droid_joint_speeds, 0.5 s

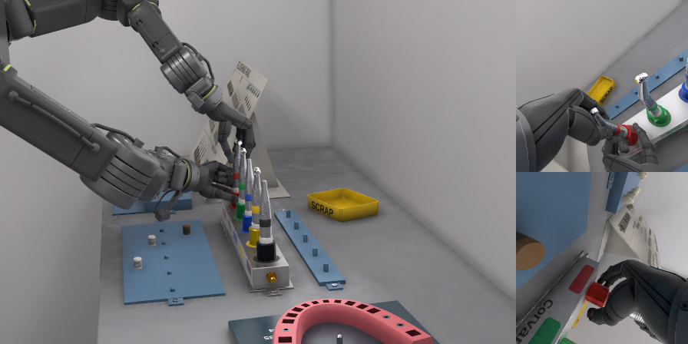R joints 52 2 -94 79 -21 -50 13, 540 164 55, 90 -13 -41, 14 99 0, 40, tips 12 13 104, 20 66 105, 5 66 105, -9 34 53, -18 34 48. L joints 106 39 -128 112 50 -57 95, 539 163 134, -1 0 -100, -100 -8 1, 8, tips 12 -29 104, 17 -50 106, 3 -49 105, -11 -42 102, -24 -43 92. Torso joints 808. Base. Camera 329 -1433 514, 15 96 -25, 99 -16 -3

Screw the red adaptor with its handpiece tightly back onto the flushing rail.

[0.10, 0.13, -0.07, 0.04, 0.04, 0.41, -0.03, 0.50, 0.000, 0.000, 0.000, 0.000, 0.000, 0.000, 0.000, 0.000, 0.000, 0.000, 0.000, 0.002, -0.002, 0.000, 0.002, -0.23, 0.24, 0.28, -0.40, 1.68, 0.63, -3.15, 1.00, 0.000, 0.000, 0.000, 0.001, 0.000, -0.002, 0.000, 0.000, 0.000, 0.000, 0.000, 0.000, 0.000, 0.000, 0.000, 0.001, 0.000, 0.000, 0.000]
